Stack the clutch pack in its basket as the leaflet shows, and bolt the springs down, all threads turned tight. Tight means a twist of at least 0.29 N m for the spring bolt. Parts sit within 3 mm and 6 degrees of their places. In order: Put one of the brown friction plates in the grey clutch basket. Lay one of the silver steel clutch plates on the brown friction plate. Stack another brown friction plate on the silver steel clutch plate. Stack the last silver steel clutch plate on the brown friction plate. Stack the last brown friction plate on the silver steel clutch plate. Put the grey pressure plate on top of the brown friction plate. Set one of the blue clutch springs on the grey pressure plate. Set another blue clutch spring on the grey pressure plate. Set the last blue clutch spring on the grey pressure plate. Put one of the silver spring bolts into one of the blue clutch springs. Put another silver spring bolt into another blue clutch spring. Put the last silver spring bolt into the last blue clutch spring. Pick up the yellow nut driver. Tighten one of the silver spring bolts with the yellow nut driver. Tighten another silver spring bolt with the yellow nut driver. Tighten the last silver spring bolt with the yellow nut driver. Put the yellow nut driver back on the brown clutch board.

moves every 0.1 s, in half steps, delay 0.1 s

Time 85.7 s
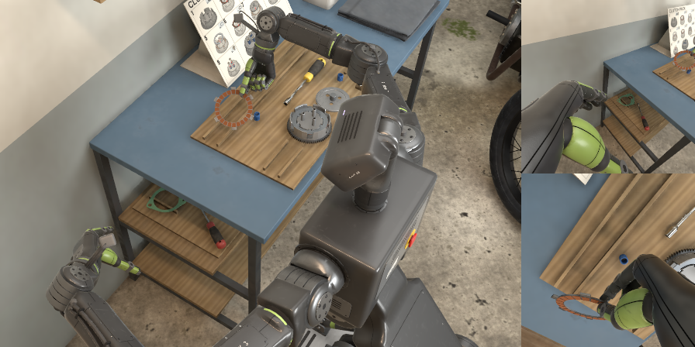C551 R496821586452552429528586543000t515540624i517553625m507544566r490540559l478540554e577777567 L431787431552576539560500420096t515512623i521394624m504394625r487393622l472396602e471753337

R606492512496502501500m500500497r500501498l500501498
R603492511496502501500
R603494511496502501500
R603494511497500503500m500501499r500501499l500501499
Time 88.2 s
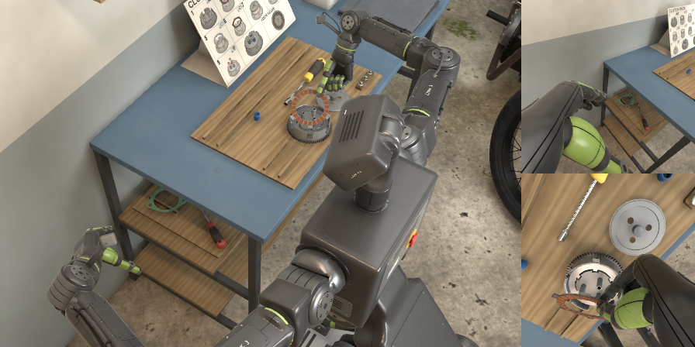C551 R546827592447547429530588536000t515540624i517553625m507545563r490543556l478542551e615774560 L431787431552577538560500420096t515512623i521394624m504394625r487393622l472396602e471753337

R499514498493508479500
R499522498494506487500
R502528499
R504528501501500497500
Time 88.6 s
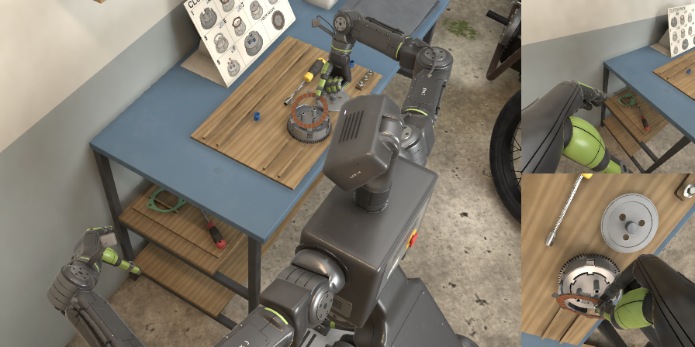C551 R546830592449549429540586531000t515540624i517553625m507545563r490543556l478542551e611775561 L431787431552577538560500420096t515512623i521394624m504394625r487393622l472396602e471753337

R503522501508500493500
R503520501519500487500
R503518503527500480500
R503514501527500480500
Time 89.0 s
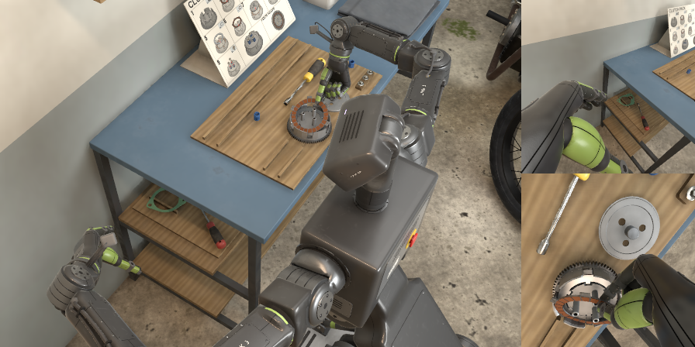C551 R547837592452556432545582536000t515541624i517553625m507545563r490543556l478542551e611776561 L431787431552577538560500420096t515512623i521394624m504394625r487393622l472396602e471753337

R500510500526500483500t502508497i501491497
R501506497521500487500t501502499i500497499
R501502497515500488500t500498500i500500499
R503498501513500489500t500496500i500502499e499492503
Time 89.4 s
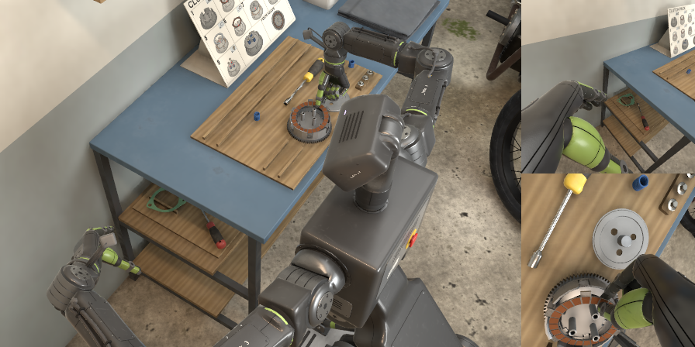C551 R547840593461573444555567550000t515541624i517555626m507545563r490543556l478542551e612775561 L431787431552577538560500420096t515512623i521394624m504394625r487393622l472396602e471753337

R504494505515500488500t500499500i500499499
R507488508519500487500t501498500i500501500
R510484509520500485500t501491500i499508500m500500502r500499502l500499501
R506470504525500485500t500486500i499513500m500497504r500498504l501498505
